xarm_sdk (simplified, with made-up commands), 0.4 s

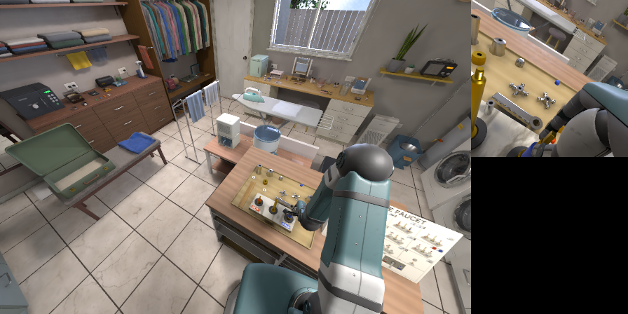R 481 27 119, 7 21 -98, 96 -27 1, 0, tips 15 36 124, 16 56 125, 7 44 63. Base. Camera 17 199 941, 66 22 -71, 32 -95 0
arm.set_servo_cartesian([480.8, 26.6, 118.6, 179.4, -12.5, 74.4])
arm.set_gripper_position(0)
arm.move_thumb(14.9, 35.7, 124.1)
arm.move_index(16.0, 56.3, 125.5)
arm.move_middle(6.8, 44.4, 63.1)
base.move(0.0, 0.0, 0.0)

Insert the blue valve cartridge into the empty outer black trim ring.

arm.set_servo_cartesian([479.2, 28.1, 107.0, 179.4, -12.6, 74.5])
arm.move_thumb(19.4, 66.2, 109.5)
arm.move_index(22.0, 27.2, 109.9)
arm.move_middle(6.8, 44.4, 64.0)
